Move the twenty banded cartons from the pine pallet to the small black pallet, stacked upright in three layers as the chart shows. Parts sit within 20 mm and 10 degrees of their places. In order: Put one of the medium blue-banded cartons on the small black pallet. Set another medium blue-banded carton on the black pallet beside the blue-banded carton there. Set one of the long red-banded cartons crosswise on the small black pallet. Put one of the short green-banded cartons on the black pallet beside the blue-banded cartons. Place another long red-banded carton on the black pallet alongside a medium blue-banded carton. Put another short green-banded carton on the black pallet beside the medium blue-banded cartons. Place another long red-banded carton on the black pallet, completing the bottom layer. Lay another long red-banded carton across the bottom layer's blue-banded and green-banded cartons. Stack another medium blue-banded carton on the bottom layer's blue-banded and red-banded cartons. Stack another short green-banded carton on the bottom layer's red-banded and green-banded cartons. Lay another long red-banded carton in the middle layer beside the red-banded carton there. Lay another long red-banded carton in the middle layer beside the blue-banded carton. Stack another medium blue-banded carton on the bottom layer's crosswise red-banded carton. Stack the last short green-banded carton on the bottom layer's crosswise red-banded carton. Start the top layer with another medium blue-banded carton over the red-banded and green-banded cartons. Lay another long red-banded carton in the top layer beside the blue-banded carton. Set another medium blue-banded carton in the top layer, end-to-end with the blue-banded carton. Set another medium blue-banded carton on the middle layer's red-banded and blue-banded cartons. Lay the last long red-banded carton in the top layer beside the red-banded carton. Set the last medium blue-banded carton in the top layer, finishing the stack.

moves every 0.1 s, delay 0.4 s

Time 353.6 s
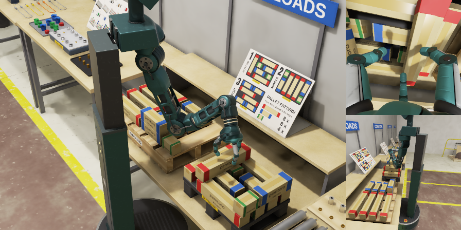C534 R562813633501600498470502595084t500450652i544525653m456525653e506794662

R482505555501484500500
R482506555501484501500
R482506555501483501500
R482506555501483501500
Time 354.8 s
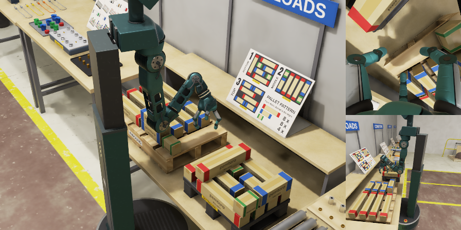C534 R540819701501600499414501552084t500450652i544525653m456525653e483799675

R477503555501485501500
R477502554501485501500
R477501554501486501500
R476501554501486501500
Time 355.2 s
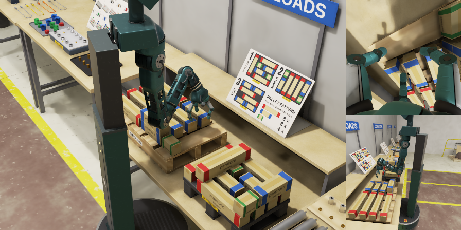C534 R531821722501600499405501531084t500450652i544525653m456525653e483799681

R475500553501486500500
R475500552501485500500
R475500552500485500500
R475500552500486501500
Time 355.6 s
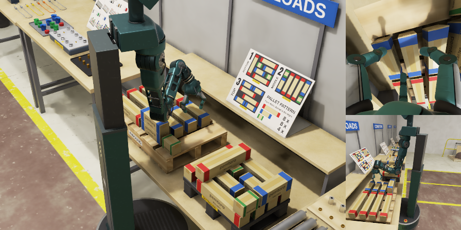C534 R522821745500600500401500511084t500450652i544525653m456525653e485797691

R475500552501486501500
R475500552501485500500
R474501552501485500500
R474501551501484500500
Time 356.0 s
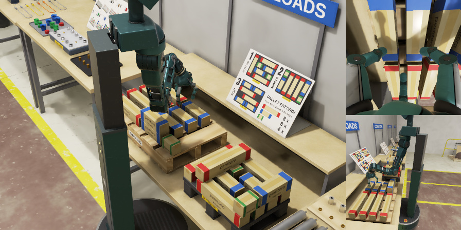C534 R512822766501600499401501490084t500450652i544525653m456525653e483793704

R475502550502484501500
R476503549502483500500
R479506542501485500500
R483508533501487500500
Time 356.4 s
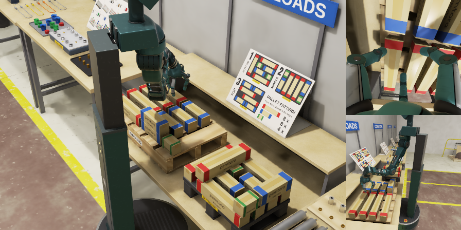C534 R501822788500600499405500469084t500450652i544525653m456525653e480785718

R489508521501490501500
R495507512501493501500
R499504505501496500500
R500502502
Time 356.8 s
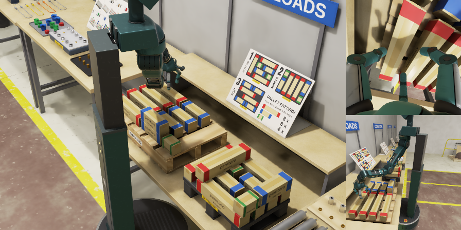C534 R492824806501600499414500449084t500450652i544525653m456525653e477775731

hold
hold
R501504500t500498500i502501500m499501500
R501510500t500493500i506504500m494504500
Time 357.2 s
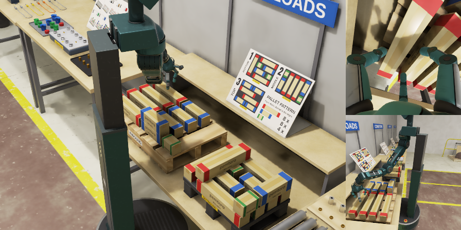C534 R490826811500600500419500441084t500450652i544525653m456525653e476771735

R501518499t500493500
R500523499
R500524500
R500522501
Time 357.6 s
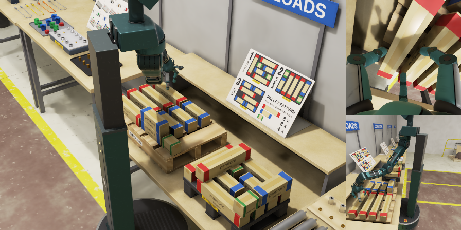C534 R490827811500600500419500441085t500449652i544525653m456525653e476771735

R500517500
R500512499
R500506500
hold
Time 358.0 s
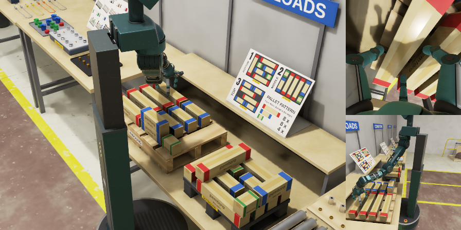C534 R490836811500600500419500441098t500443652i549528653m450529653e476771735

hold
hold
Rt500506500i495497500m504497500
Rt500512500i490495500m509495500
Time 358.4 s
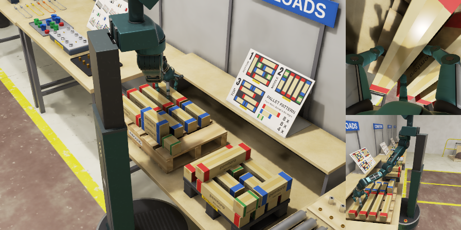C534 R490841811500600500419500441098t500443652i549529653m450529653e476769736

Rt500512500i490494500m510494500
Rt500512500i490494500m510494500
Rt500498500i490494500m510494500
Ri501500500m511494500
Rt500505499i496497499m504497499
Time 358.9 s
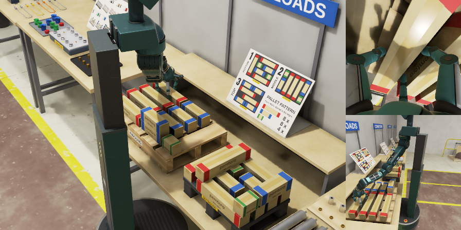C534 R490841811500600500419500441085t500450652i544525653m455526653e476769736

Rt500517497i490494497m508495497
R501500500t500524495i479488493m515491494
Rt500523495i480488494m517489494
R500495500i482489495m516489495
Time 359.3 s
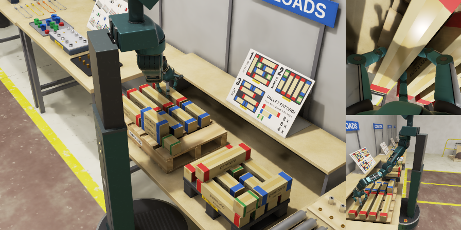C534 R489841811500600500419500441075t500449653i538522653m464521653e476769736

R500489500t500521496i484489495m514490495
R500478501t500522496i486490496m513490496
R500468500i487489496m512490496
R501460499i487489496m512490496
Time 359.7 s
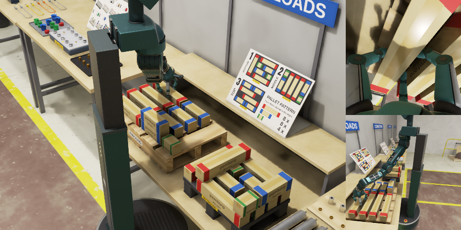C534 R490841811500600500419500441068t500451652i534520651m466520651e476770736

R502459497500501500500i488489495m511489496
R508460490500504500500i488488495m510489496
R518463478500507500500i489488495m510488496
R527467466500509500500i489487495m510488496
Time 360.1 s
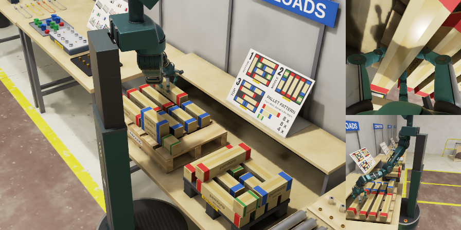C534 R490832811500600500419500441067t500450652i533519651m467519651e476771735

R532471460499509500500i484491495m516491495
R533474458499509500500
R534477458499509500500
R534480458500508500500
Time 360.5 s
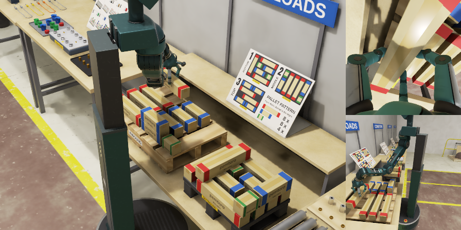C534 R494816805500600501415500447067t500450652i533519651m467519651e477774732

R535481456500508500500
R536484455499509499500
R536488455499509499500
R536492454499509499500
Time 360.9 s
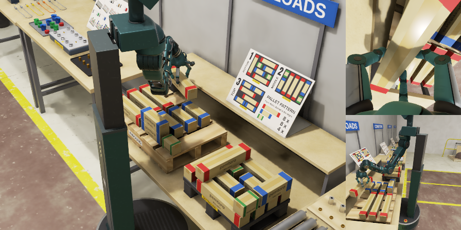C534 R508806788499600501409500458066t500450653i532518651m469518651e483780725

R536495453499509500500
R536498453499509500500
R535499453499509499500
R534500452499509499500
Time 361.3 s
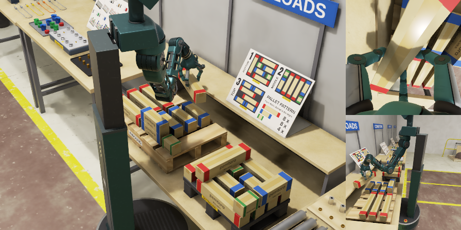C534 R522800770500600501405500469065t500449653i531518651m469518651e490785717

R533500452500509499500
R531501451500509499500
R529500450500510499500
R527499449500511499500
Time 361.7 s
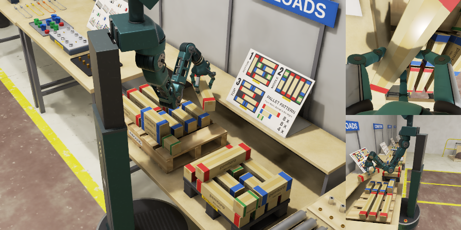C534 R537800750500600501402500481065t500449653i531518651m469518651e496789708

R525499448499511499500
R523499447499512499500
R521499446499512500500
R519499446500513500500
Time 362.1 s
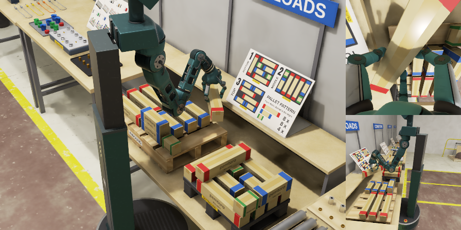C534 R549800730500600501400500495065t500449653i531518651m469518651e500792698

R516499445500513499500
R514499444499514499500
R511500443499515500500
R510500443499515500500
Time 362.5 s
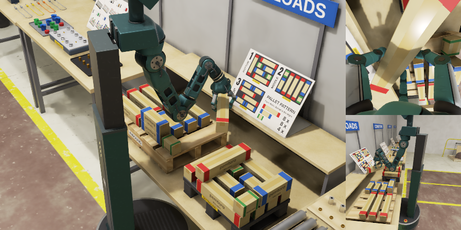C534 R558800708500600501401500512065t500449653i531518651m469518651e504793688

R508500443499515500500
R507500443499515500500
R506500443499515500500
R506500443499516500500
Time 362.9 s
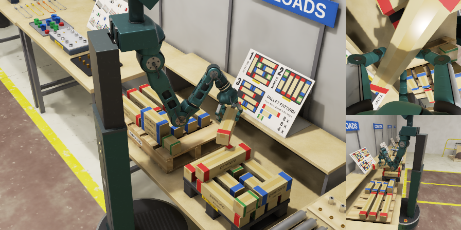C534 R564801684500600501405500532065t500449653i531518651m469518651e506794680

R505500443499516500500
R504501443499517500500
R504502444499517499500
R504505450498516499500
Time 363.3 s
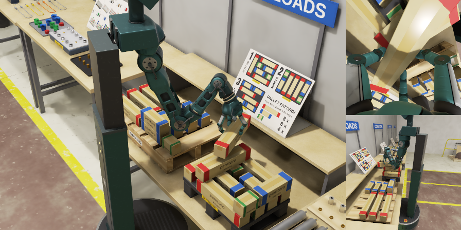C534 R566802660500600501414499552065t500449653i531518651m469518651e508794671

R502508460498514499500
R502509473498511499500
R501508484498508499500
R501505493498505499500
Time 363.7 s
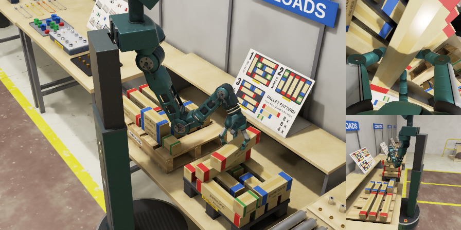C534 R568803637500600501429499571065t500449653i531518651m469518651e510792662

R500501498
hold
hold
hold
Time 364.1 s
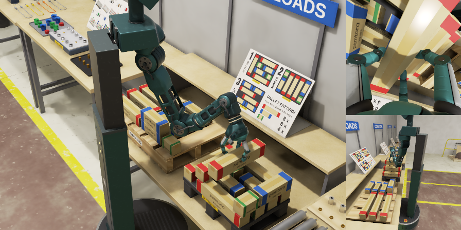C534 R568807626501600499441501580065t500449653i531518651m469518651e510792658

hold
R499499501
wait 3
R500504501
R500511503499500501500
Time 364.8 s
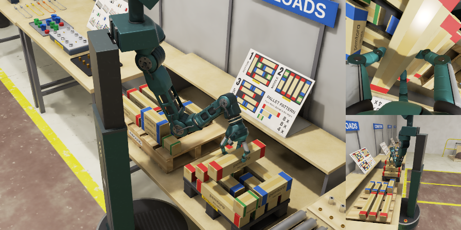C534 R568807626501600498441502581065t500449653i531518651m469518651e510792659

R499521503
R499527501
R499529500
R499528500
R499521500
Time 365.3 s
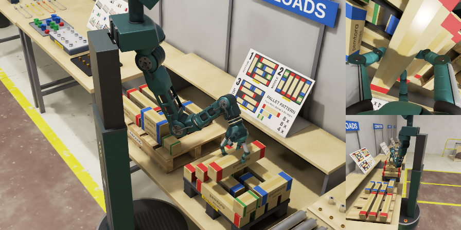C534 R568810627501600498441502581065t500449653i531518651m469518651e508793659

R500514500
hold
hold
hold
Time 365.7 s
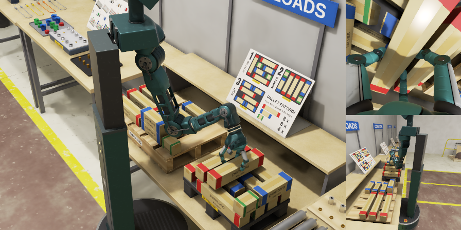C534 R568822627500600498441502581065t500449653i531518651m469518651e503795662

hold
R500499500t500512499i492496498m507496498
R500498500t500499500i499500500m501500500
R500497500i501500500m499500500
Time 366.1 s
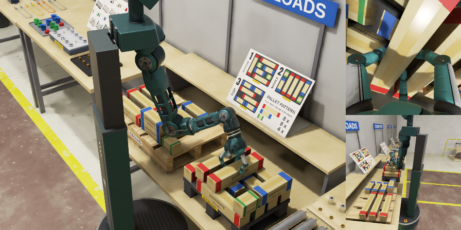C534 R568826627500600498441502581065t500449653i531518651m469518651e501796662

R500496500t500499500i502501500m498501500
R500493500t500499500i502501500m498501500
R499488501500499500500t500498500i503501500m497502500
R497479507500497500500t500497500i504502500m496502500
R494472516501494500500i503502500m497502500
R488477532501490500500t500500499i507504501m493504501
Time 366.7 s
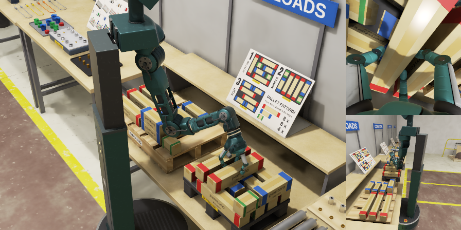C534 R568825627500600498441502581069t500446653i532519652m468519651e501796662

R482486546501486501500t500503500i507504501m493504501
R478495554501485501500t500504500
R477499555501486501500t500505500
R477502554501487501500i502501500m498501500
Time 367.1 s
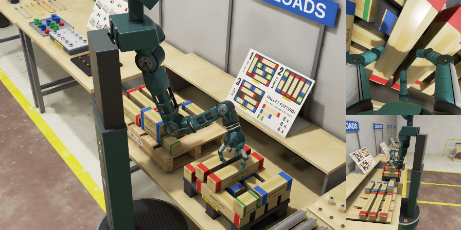C534 R567817630501600498438502578076t500444653i536521652m464521651e503795662

R477504554501487501500
R477505555501487501500
R476505555501487501500
R476505554501488501500
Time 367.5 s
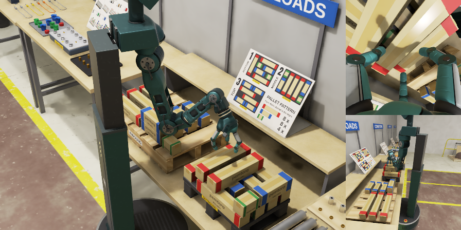C534 R559813650501600498424502565083t500447653i542524653m458524652e495798668

R475505554502488501500
R476505554502487501500
R476506554501487501500
R475506554501487501500
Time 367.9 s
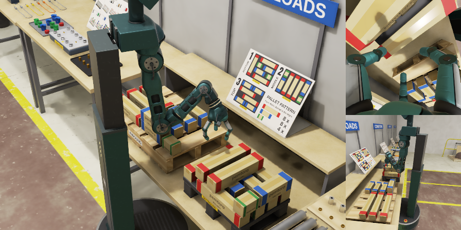C534 R550814673501600498413501550084t500449652i543525653m457525652e485799672

R474506554501487501500
R474505554501487501500
R474506553501487501500
R474506554501487501500
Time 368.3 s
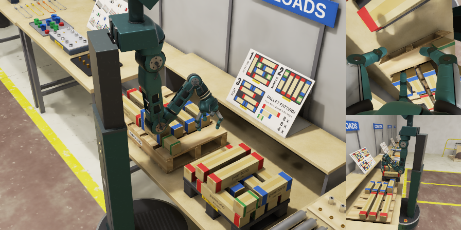C534 R540816695500600499406501533084t500449652i543525652m457525652e480800673

R474505553501487500500
R473505553501487500500
R473506553501488501500
R473506553501488501500
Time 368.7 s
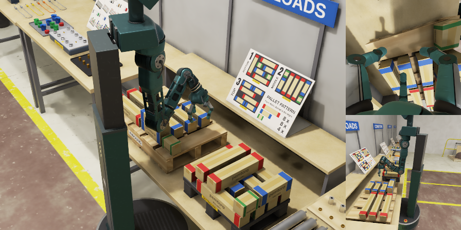C534 R530818717500600499401500515084t500449652i543525652m457525652e481799677

R473505553501487500500
R472504553501487500500
R471505553501488501500
R471505552501488501500
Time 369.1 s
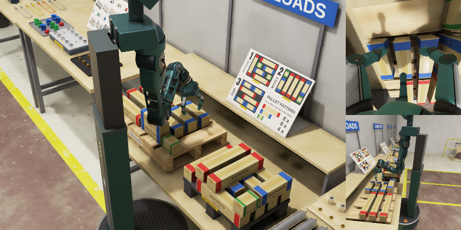C534 R519820738500600499400500497084t500449652i543525652m457525652e482798686

R472505551501487500500
R472505551501487500500
R471505551501487500500
R471506550501487500500
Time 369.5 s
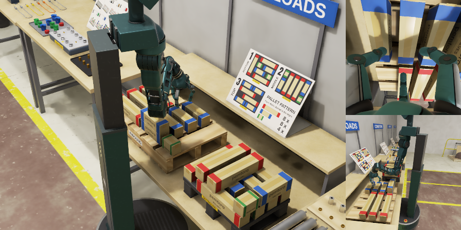C534 R508822760500600499402500480084t500449652i543525652m457525652e481795699

R472508548501486500500
R477510542501487501500
R482511533501489501500
R488511522501492500500
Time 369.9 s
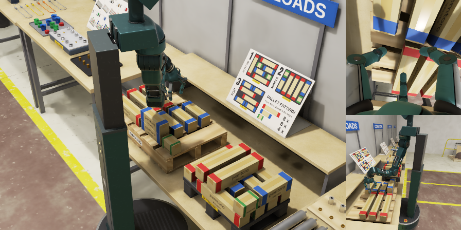C534 R496824781500600499407500462084t500449652i543525652m457525652e478789713

R492509513501494500500
R497505506
hold
hold
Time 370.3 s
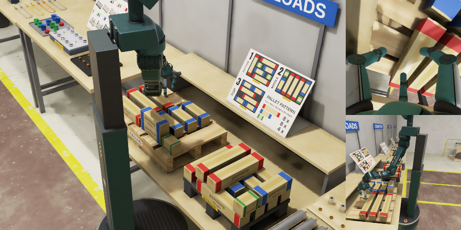C534 R486828799500600499416500446084t500449652i543525652m457525652e474781724

hold
R500500500
B499500500
B490500500
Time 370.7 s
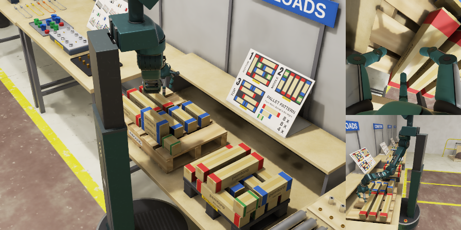C534 R484831802500600500419500442084t500449652i543525652m457525652e473779726

B476500499
B464500499
B463500498
B473500499
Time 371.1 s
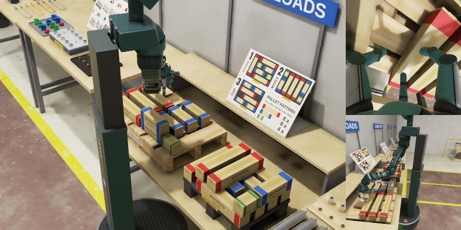C534 R484831802500600500419500442084t500449652i543525652m457525652e473779726

hold
hold
hold
hold
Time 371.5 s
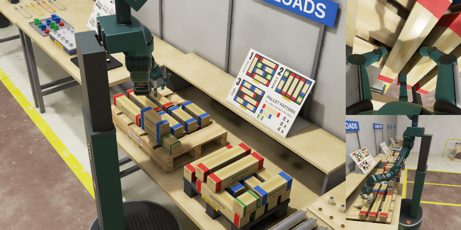C534 R470830797500600500419501442084t500449652i543525652m457525652e462779722

hold
hold
hold
hold
